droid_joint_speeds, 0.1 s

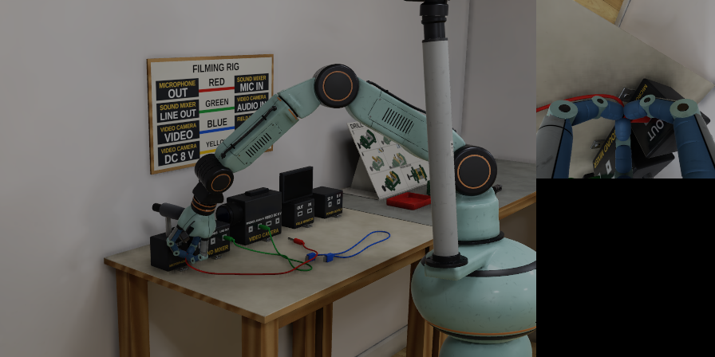R joints -46 48 80 -40 36 78, 500 431 40, 42 0 -91, 91 -5 42, 4, tips 0 -11 133, 9 1 132, -10 2 132. Torso joints 287. Base. Camera -742 1527 603, 65 -73 -21, -75 -66 0

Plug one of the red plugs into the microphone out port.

[-0.01, -0.01, 0.03, -0.02, -0.01, 0.02, 0.92, 0.000, -0.028, -0.003, 0.025, 0.020, 0.000, -0.026, 0.025, 0.000, 0.001, 0.000, 0.000, 0.00]
